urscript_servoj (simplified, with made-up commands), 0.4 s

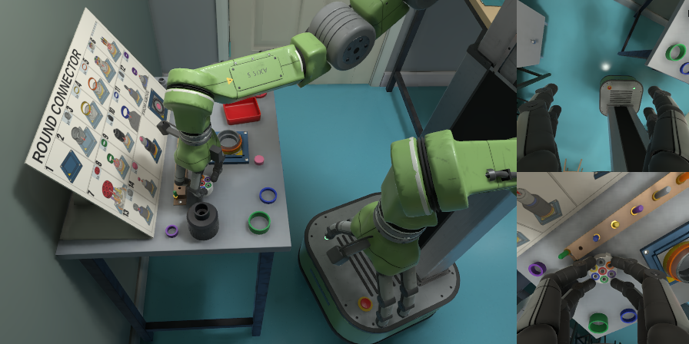R joints -7 9 37 49 141 116 -70, 560 -142 37, 0 0 -100, -79 -61 0, 20, tips 19 -16 145, 18 19 146, -18 19 145, -18 -20 146. L joints 1 -45 90 67 120 148 -151, 404 201 176, 0 0 -100, 0 -100 0, 126, tips 18 74 147, 18 -74 147, -18 -74 147, -18 74 147. Torso joints 748. Base. Camera 667 343 749, -26 -52 -81, -92 40 4
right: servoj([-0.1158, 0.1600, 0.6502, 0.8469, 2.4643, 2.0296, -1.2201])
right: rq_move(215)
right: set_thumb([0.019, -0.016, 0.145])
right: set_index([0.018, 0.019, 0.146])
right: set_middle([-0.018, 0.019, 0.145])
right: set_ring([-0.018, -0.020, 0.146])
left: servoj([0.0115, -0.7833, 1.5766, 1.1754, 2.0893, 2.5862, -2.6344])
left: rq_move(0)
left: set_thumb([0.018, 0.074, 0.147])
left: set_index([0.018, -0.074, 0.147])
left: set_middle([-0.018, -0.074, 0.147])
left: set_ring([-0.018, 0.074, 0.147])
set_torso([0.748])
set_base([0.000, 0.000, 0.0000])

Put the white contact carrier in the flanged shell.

right: servoj([-0.0602, 0.0036, 0.7593, 1.0369, 2.3271, 2.2578, -0.6862])
right: rq_move(245)
right: set_thumb([0.018, -0.007, 0.142])
right: set_index([0.018, 0.002, 0.139])
right: set_middle([-0.018, 0.003, 0.140])
right: set_ring([-0.018, -0.003, 0.139])
left: servoj([0.0114, -0.7849, 1.5772, 1.1768, 2.0890, 2.5864, -2.6346])
set_base([0.000, 0.000, 0.0001])
